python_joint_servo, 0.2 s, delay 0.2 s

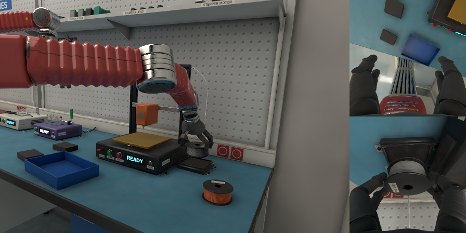R joints 99 58 -119 59 -85 43 112, 667 -602 948, 48 -15 -87, 30 96 0, 86, tips 19 -52 147, 18 50 146, -18 51 147, -18 -53 146. L joints 113 10 -87 84 -71 98 -14, 471 -30 1184, 0 0 -100, 0 -100 0, 126, tips 18 74 147, 18 -74 147, -18 -74 147, -18 74 147. Torso joints 472. Camera -307 -698 1226, 97 20 -15, 21 -98 6
right.servo_j([1.724, 1.009, -2.083, 1.037, -1.490, 0.749, 1.948])
right.gripper.move(0.086)
right.move_thumb(0.019, -0.052, 0.147)
right.move_index(0.018, 0.050, 0.146)
right.move_middle(-0.018, 0.051, 0.147)
right.move_ring(-0.018, -0.053, 0.146)
left.servo_j([1.965, 0.178, -1.522, 1.461, -1.232, 1.715, -0.253])
left.gripper.move(0.126)
left.move_thumb(0.018, 0.074, 0.147)
left.move_index(0.018, -0.074, 0.147)
left.move_middle(-0.018, -0.074, 0.147)
left.move_ring(-0.018, 0.074, 0.147)
torso.move(0.472)

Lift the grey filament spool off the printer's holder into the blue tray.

right.servo_j([1.734, 1.015, -2.083, 1.049, -1.497, 0.756, 1.952])
right.gripper.move(0.071)
right.move_thumb(0.018, -0.022, 0.144)
right.move_index(0.018, 0.006, 0.137)
right.move_middle(-0.018, 0.007, 0.138)
right.move_ring(-0.018, -0.008, 0.138)
left.servo_j([1.965, 0.179, -1.522, 1.463, -1.232, 1.715, -0.252])
